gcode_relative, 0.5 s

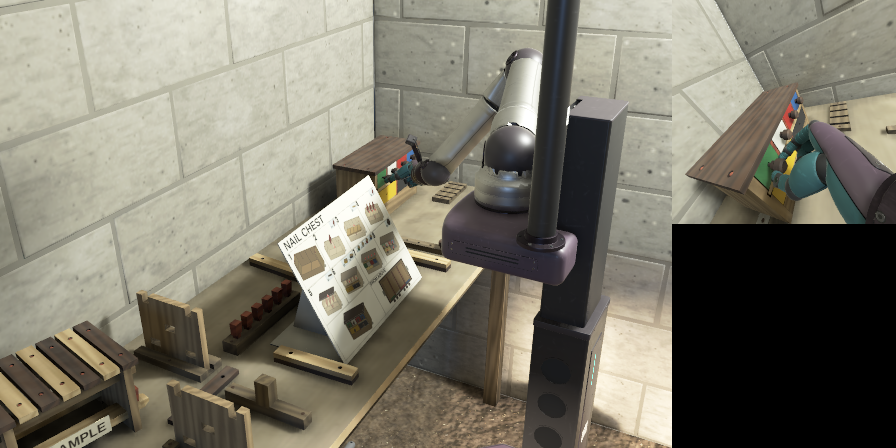R 542 -368 146, 86 3 -50, 4 -100 1, 8, tips 15 30 124, 15 61 125, 7 45 63, -10 43 56, -22 42 51. Base. Camera -397 1360 930, 50 -75 -43, -84 -54 -3

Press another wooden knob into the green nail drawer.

G91 G1 X5.1 Y-0.7 Z-2.1 A0.0 B0.0 C0.0 S0.0
